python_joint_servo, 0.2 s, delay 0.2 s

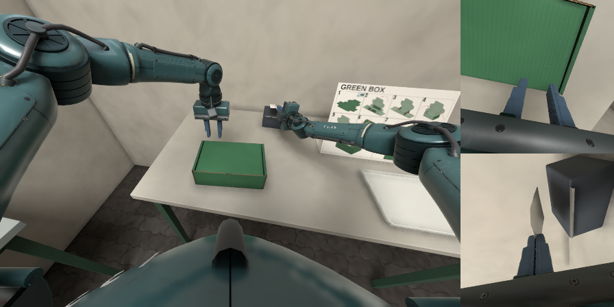R joints 82 31 -112 60 -29 -25 47, 772 -231 143, 98 14 -16, -17 3 -99, 0. L joints 109 7 -125 63 124 -72 39, 565 59 153, 0 0 -100, 10 100 0, 30. Torso joints 373. Base. Head 0 45. Camera 111 0 504, 71 0 -71, 0 -100 0
right.servo_j([1.440, 0.542, -1.961, 1.050, -0.512, -0.444, 0.815])
right.gripper.move(0.000)
left.servo_j([1.910, 0.121, -2.182, 1.094, 2.156, -1.263, 0.678])
left.gripper.move(0.030)
torso.move(0.373)
base.move(0.000, 0.000, 0.000)
head.move(0.000, 0.785)

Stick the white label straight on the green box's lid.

right.servo_j([1.453, 0.562, -1.977, 1.124, -0.473, -0.493, 0.777])
left.servo_j([1.911, 0.121, -2.182, 1.096, 2.155, -1.263, 0.678])
